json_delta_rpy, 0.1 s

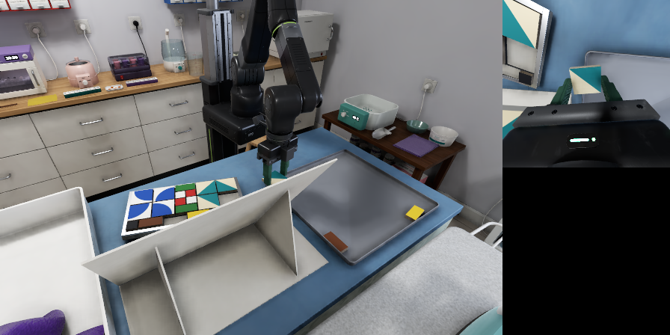R 515 -261 66, 0 0 -100, -4 100 0, 56. Base. Camera 944 -712 541, -62 52 -58, 64 77 1

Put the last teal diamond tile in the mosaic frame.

{"arm": {"position": {"x": -3.1, "y": -9.5, "z": -0.3}, "rotation": {"roll": -0.3, "pitch": 0.0, "yaw": 4.1}, "grip": 0.42}}
